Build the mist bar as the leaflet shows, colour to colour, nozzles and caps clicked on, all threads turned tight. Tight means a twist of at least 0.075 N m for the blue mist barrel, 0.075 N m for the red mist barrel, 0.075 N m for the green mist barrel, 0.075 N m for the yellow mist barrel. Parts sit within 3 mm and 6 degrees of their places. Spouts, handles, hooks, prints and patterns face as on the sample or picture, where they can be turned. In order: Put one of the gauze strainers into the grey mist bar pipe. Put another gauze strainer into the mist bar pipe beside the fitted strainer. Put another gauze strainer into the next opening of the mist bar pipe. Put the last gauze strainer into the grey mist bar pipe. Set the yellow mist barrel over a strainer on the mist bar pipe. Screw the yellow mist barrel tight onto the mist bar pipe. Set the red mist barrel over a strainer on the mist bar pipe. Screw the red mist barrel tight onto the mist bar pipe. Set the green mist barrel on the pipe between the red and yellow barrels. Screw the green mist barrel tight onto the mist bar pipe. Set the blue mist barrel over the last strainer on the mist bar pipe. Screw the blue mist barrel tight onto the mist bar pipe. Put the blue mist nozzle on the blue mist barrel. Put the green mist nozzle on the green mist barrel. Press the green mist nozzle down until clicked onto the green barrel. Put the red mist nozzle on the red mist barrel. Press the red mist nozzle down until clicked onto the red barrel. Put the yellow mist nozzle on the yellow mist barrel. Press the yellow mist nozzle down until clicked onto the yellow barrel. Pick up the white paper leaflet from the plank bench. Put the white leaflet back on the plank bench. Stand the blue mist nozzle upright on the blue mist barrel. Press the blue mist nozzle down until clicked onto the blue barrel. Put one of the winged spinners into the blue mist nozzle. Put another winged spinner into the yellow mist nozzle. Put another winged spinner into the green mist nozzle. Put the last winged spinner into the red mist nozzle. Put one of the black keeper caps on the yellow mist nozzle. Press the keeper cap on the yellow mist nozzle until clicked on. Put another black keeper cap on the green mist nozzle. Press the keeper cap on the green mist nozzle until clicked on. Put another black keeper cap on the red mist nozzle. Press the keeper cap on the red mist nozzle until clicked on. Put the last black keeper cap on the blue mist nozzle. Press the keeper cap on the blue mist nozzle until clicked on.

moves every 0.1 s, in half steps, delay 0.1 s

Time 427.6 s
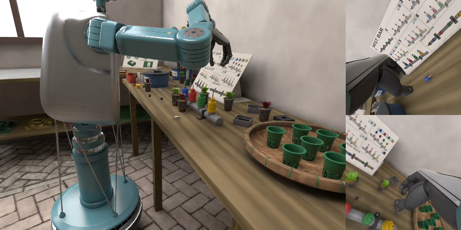C520 R547521469500600500598500521030t515524625i523569626m506569625e515504398 L516543567486596523415500447019t515477624i516429625m506456573e451497595

L512544507508500505500t501490498i501510498m500500499
L510544505508500505500t500498500i500502500m500500501e513512487
L510542505508500505500t500502501i500498501
L509540506507500503500t499505501i499494501m500500501
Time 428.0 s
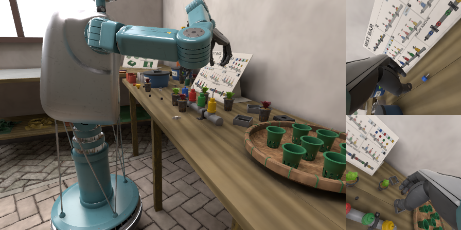C520 R547521469500600500598500521030t515524625i523569626m506569625e515504398 L518551568483594528415500447013t516473624i516433625m506457574e453499593

L509540506505500504500
L508536505505500504500
L508530505507500503500
L507526503
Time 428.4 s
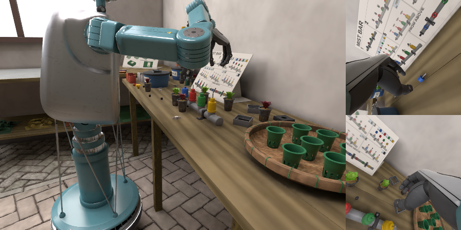C520 R547521469500600500598500521030t515524625i523569626m506569625e515504398 L520560570479592532415500447020t515477624i515428625m506457574e455504590

L507522503504500502500
L504516502
L503510501
hold
